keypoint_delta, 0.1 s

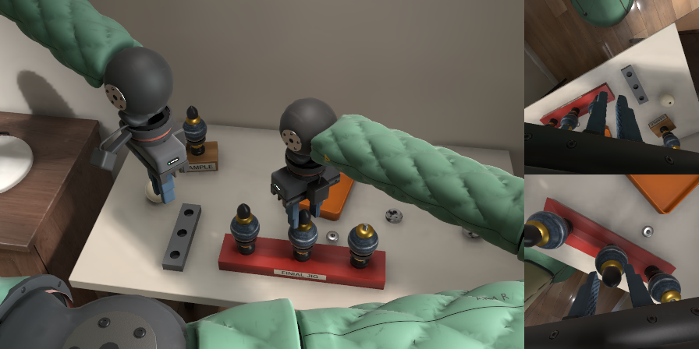R 57 760 641, 0 100 0, 85 0 53, 36. L -168 631 587, 0 100 0, -62 0 79, 14. Base. Camera 913, -2 71 70, 100 2 0

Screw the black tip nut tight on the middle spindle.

R500500500519500512481500488 L500500500 B500500500
